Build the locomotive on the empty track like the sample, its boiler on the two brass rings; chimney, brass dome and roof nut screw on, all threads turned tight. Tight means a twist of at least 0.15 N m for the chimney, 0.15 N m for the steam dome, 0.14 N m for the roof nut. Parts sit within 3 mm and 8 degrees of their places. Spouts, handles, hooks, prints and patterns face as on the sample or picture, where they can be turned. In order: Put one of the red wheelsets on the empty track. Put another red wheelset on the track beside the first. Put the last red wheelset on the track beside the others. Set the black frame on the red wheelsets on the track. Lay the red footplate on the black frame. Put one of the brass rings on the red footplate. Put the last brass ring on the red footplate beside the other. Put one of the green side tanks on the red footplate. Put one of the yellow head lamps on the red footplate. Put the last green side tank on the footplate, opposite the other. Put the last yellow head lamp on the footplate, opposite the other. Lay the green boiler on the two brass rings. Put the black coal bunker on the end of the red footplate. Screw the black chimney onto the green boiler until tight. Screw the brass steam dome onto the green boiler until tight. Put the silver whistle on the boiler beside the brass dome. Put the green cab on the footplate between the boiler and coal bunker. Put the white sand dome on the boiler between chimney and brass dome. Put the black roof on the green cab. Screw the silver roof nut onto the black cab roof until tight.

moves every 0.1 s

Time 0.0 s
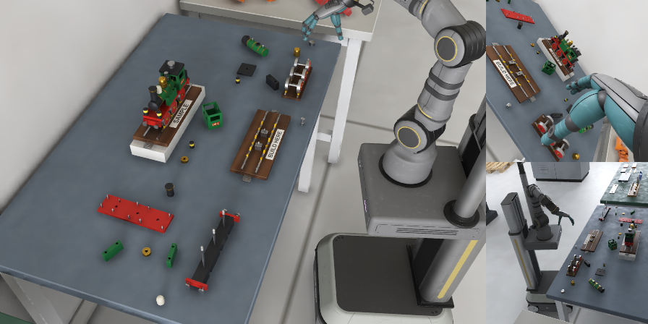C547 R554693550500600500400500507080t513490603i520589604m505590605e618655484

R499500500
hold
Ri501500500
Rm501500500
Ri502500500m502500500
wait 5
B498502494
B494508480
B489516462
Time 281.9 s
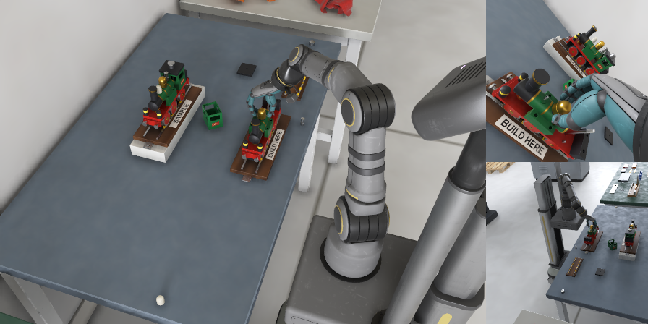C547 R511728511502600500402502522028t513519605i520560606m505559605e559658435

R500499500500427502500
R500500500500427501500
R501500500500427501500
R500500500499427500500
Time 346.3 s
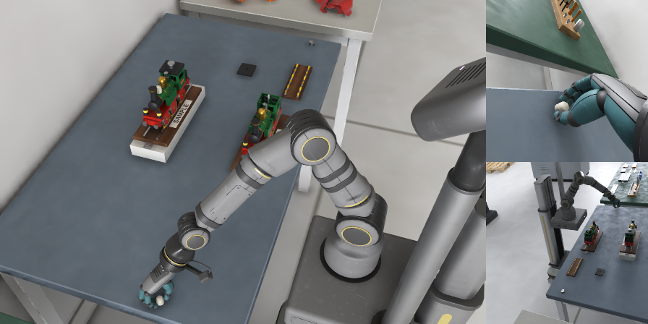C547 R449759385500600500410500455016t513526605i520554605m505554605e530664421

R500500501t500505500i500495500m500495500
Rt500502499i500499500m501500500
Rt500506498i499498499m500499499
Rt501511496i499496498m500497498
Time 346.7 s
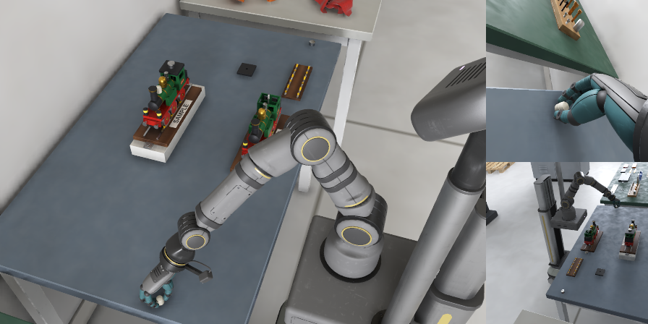C547 R449759385500600500410500455013t513527605i520552606m506553606e530664421

R500498501t501512496i499494498m499495498
R500490501
R500478501m500495498
R500461500
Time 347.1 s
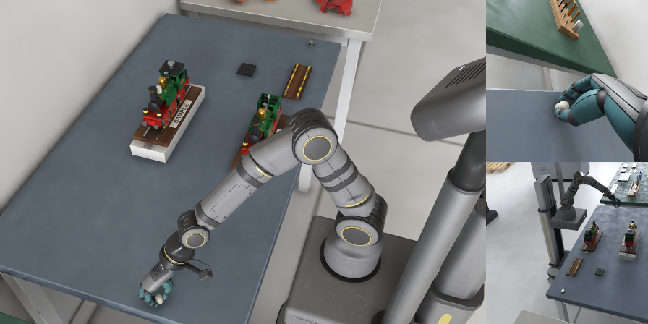C547 R449757386500600500410500455011t513529604i520552605m505553605e531664422

R500446500
R500436500
R500431501
R500430501
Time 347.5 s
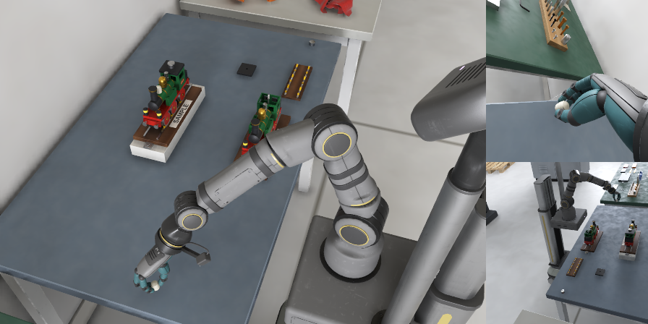C547 R449741385500600500410500456011t513529604i520552605m505553605e540659420

R501433500
R501444500
R501457500
R500474501
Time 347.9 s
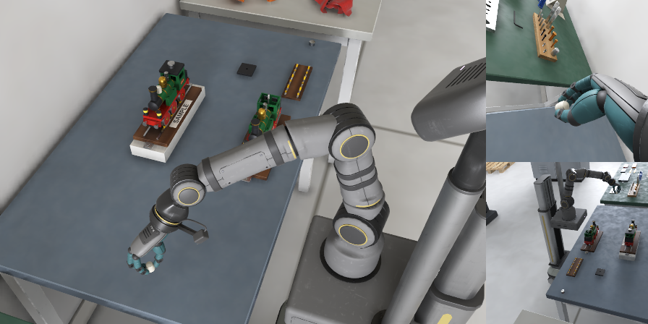C547 R449720385500600500410500455011t513529604i520552605m505553605e546657417

hold
hold
hold
hold
hold
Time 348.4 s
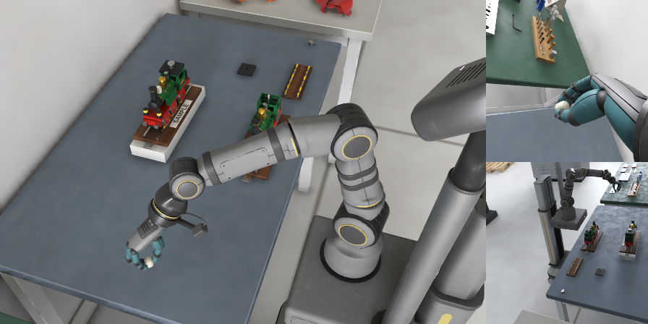C547 R449716385500600500410500455011t513529604i520552605m505553605e547657417

B500497500
B500491500
B499483500
B498477500
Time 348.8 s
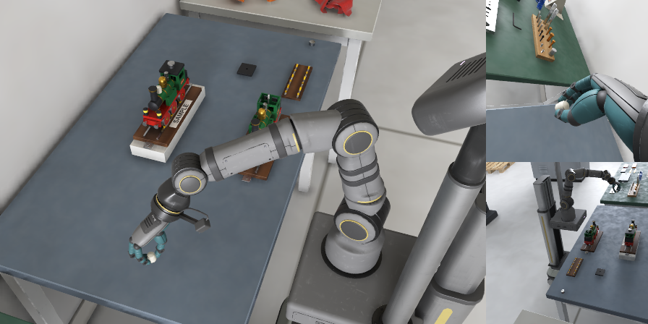C547 R451716390500600500410500455011t513529604i520552605m505553605e548657420

B498470500
B498464500
R500499502 B498458501
B497453501
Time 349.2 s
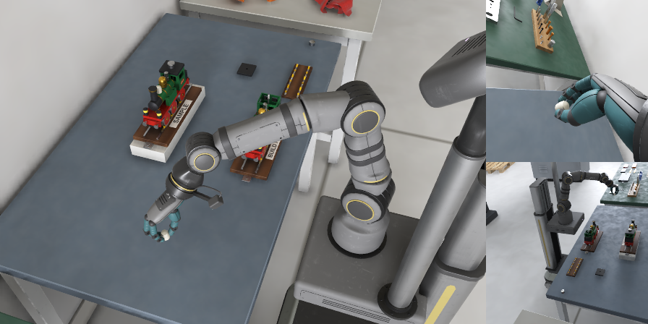C547 R457716404500600500411500455011t513529604i520552605m505553605e553657434

B497448500
B496443500
B496438501
B496434501
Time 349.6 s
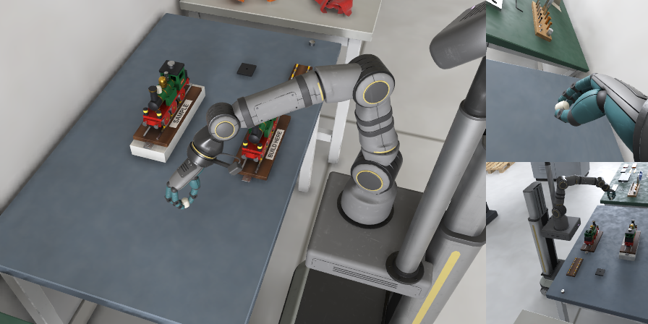C547 R465716423500600500411500455011t513529604i520552605m505553605e563657455

B496431500
B496429500
B496427501
B496426501
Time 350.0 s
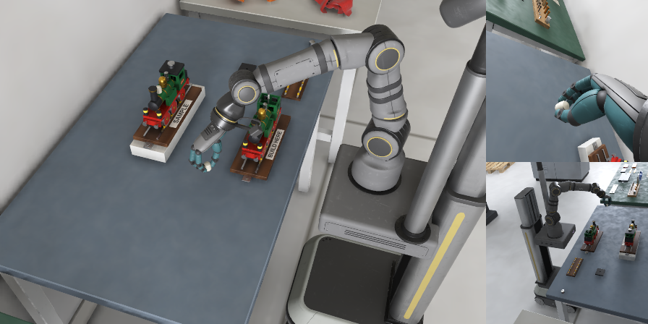C547 R478716454500600500411500455011t513529604i520552605m505553605e574657483

B496425501
B496424500
B495425500
B495426501
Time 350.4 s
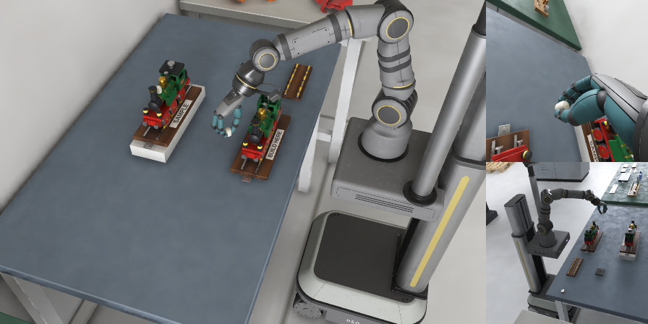C547 R490716484500600500411500455011t513529604i520552605m505553605e586657512

B496428501
B496430501
B496434500
Rt501509498i499493498 B496437500
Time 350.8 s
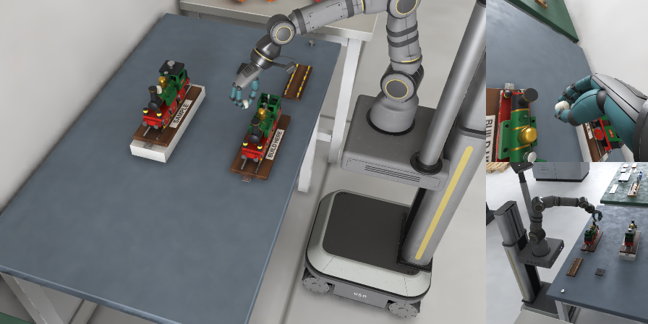C547 R501716511500600500411500455011t513529604i520552605m505553605e597657540

B497441500
B497445501
B497451501
B497456501
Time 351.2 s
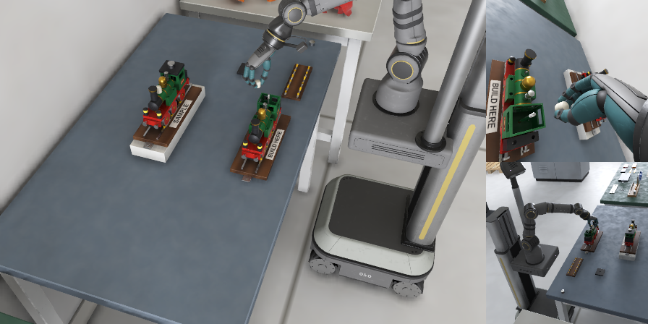C547 R509716531500600500411500455011t513528605i520551605m505552605e605657561

B498462500
B498468500
B498475500
B499481500
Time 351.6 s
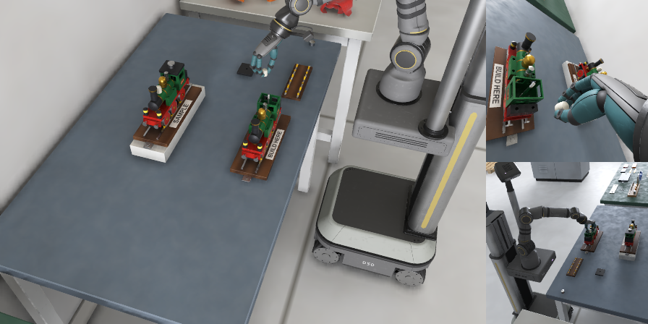C547 R514716543500600500411500455011t513528605i520551605m505552605e611657574

B500488500
hold
hold
hold
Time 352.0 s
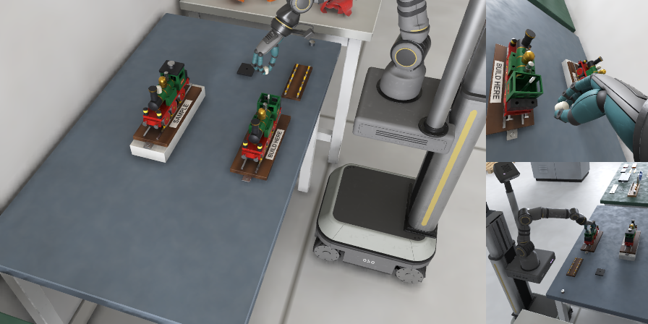C547 R514716545500600500411500455011t513528605i520551605m505552605e612657577

hold
hold
R499500491500503500500
R497501480500506500500t501511496
R495502466500512500500
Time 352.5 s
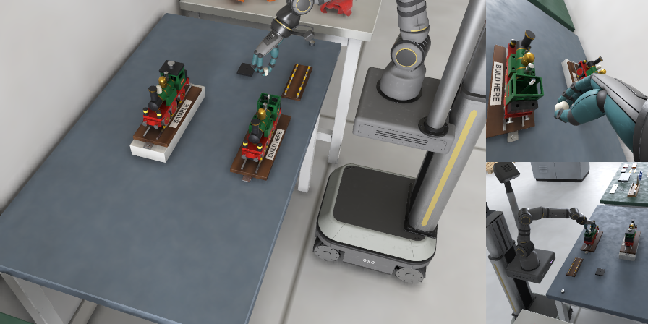C547 R514716543500600500410500457011t513528605i520551605m505552605e611657577

R493503456500517500500
R492502448500521500500
R492503445500524500500
R492502444500525501500
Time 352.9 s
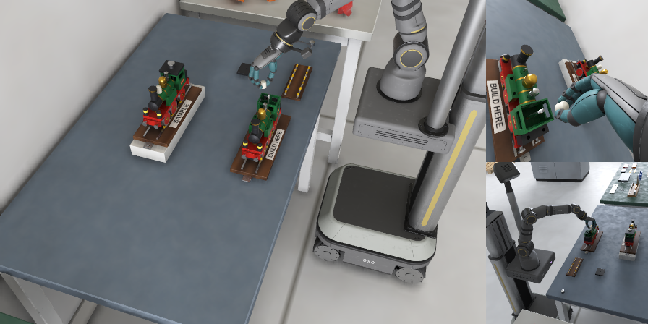C547 R512717528501600500403501475011t513528604i520551605m505552605e605659573

R491503444500525502500
R491506445500524502500
R492510449500521502500
R495517462499514501500
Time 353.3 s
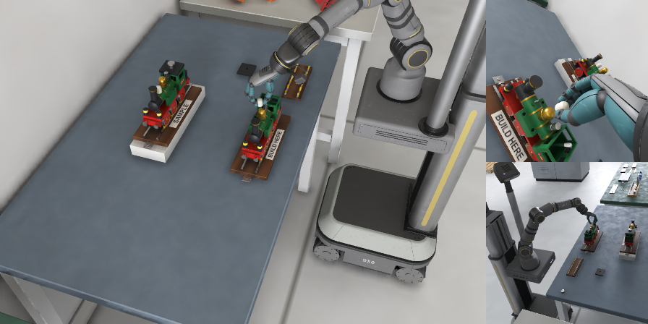C547 R509719510500600501400500501011t513528604i520551605m505552605e595665563

R497521477
R499517490
hold
hold
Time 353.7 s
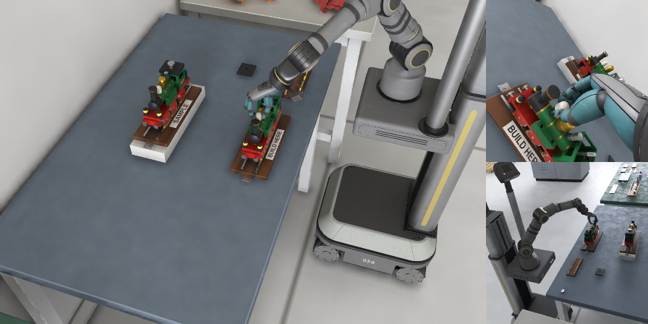C547 R509725504500600500400500508011t513528604i520551605m505552605e592668559

R500500501500500500500
hold
R500499501
R501501501
R502503501499499501500
R502505501
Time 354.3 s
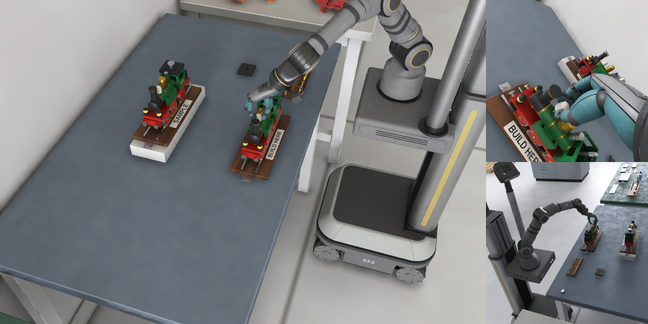C547 R509725504500600500400500508011t513528604i520551605m505552605e592668558

R501505502
R500505502499500501500
R500506501
R500506501
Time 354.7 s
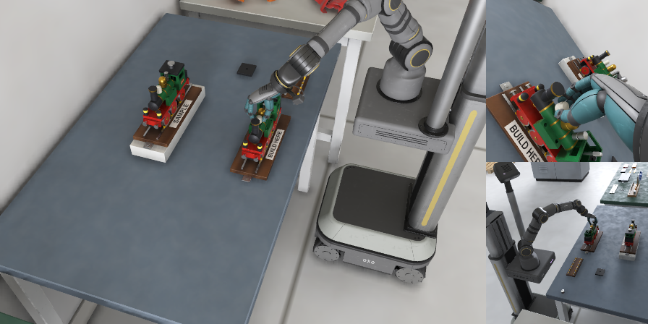C547 R509727504499600499400499507011t513528604i520551605m505552605e592668559

R500507501500500500500
R500506501
hold
hold
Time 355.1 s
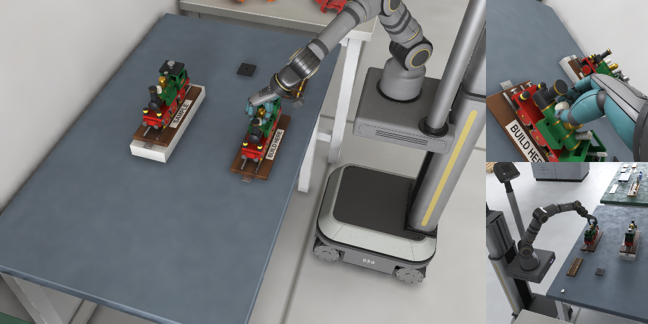C547 R509729504499600499400499507011t513528604i520551605m505552605e592668559

R500500501
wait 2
Rt501505499i499497499m500498499
R500499501t499500500i500499500m500499500
Rt500499500i500501500m500501500
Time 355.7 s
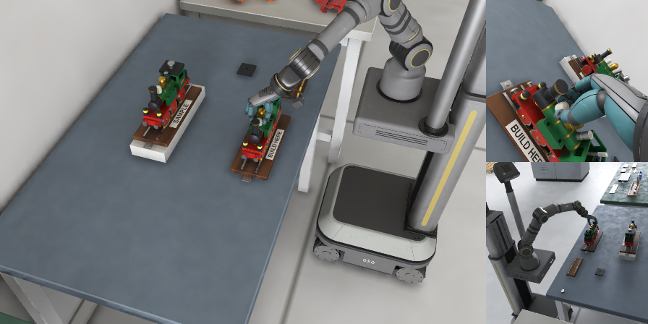C547 R509730504499600499400499507011t513528605i520552605m505552605e592668559

Rt500499500i500502500m500502500
Rt500498500i500503500m500503500
Rt500498500i500503500m500503500
Rt500491500i500508500m500508500
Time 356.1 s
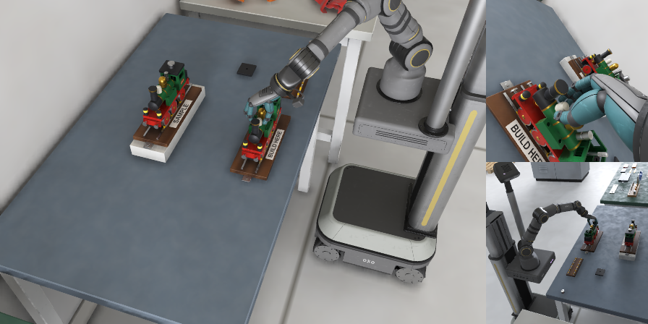C547 R509729504499600499400499507017t512525605i520555606m505555605e592668559

Rt500487500i500513500m500513500
Rt500483500i500516500m500517501
Rt500482499i500517499m500518500
Rt500485500i500514500m500514500
